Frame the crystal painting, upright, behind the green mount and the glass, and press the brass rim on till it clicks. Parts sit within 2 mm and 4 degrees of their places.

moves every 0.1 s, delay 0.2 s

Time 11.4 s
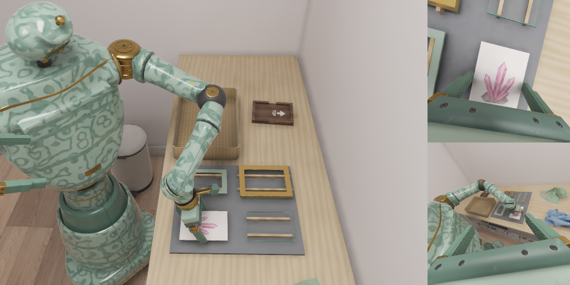C546 R411640370569551551552514416110e327667337 L493750400533594499498499400104e499676465

L504474510500501500500
L510467521
L516470533
L520478542
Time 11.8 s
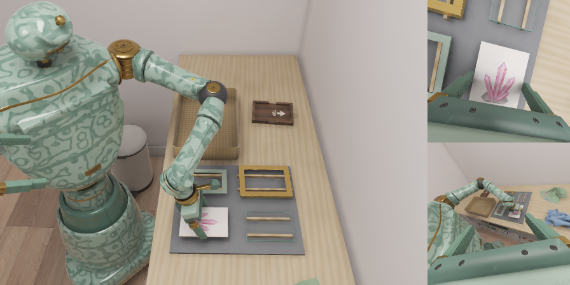C546 R411640370569551551552514416110e327667337 L495740404533594498497499400104e502670471

L523485546501501500500
L524489548
L524493549
L523495549500500500500
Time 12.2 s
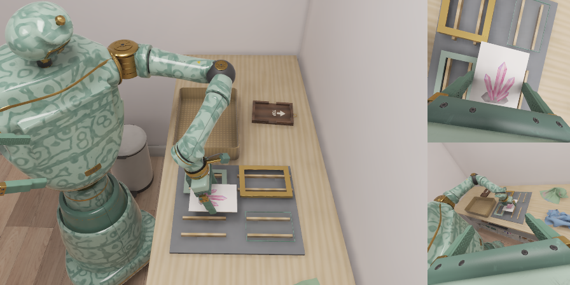C546 R411640370569551551552514416110e327667337 L503733420533594498496499400104e507664491

L523496549500501500500
L524497549
L524499548
L523499548
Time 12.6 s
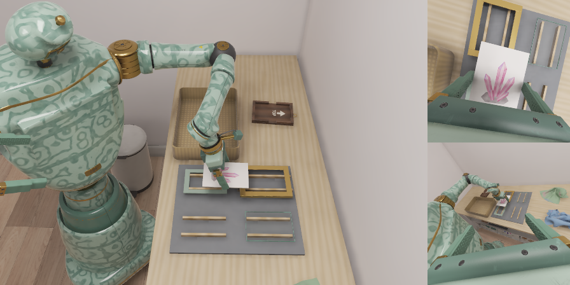C546 R411639370569551551552514416110e327667337 L514731444533594497494499400104e506663516

L523500549500501500500
L524500549
L524500549
L523499549501500500500
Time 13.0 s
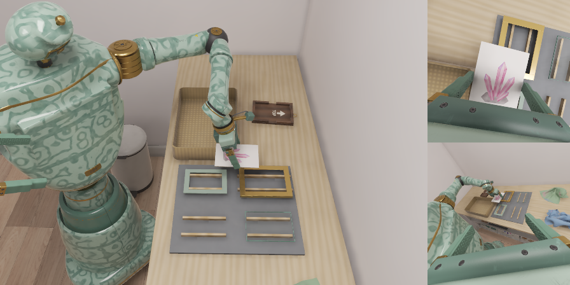C546 R411639370569551551552514416110e327667337 L524731465533595497493499400104e498663537

L523499549501501500500
L523500548
L523501549
Re501500500 L523501549500500499500e477503523
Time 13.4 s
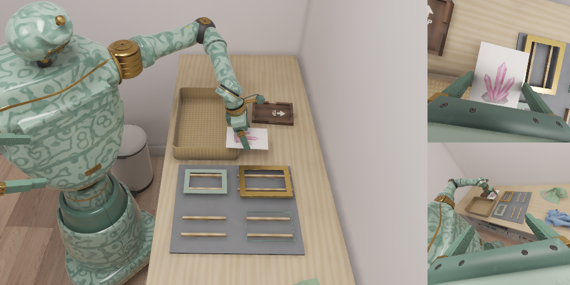C546 R411639370569551551552514416110e327667337 L534732486532595497492500400104e487663551

L523501548500501499500e479504519
L523502548e482503515
L523504549e486503512
L523505548500500500500
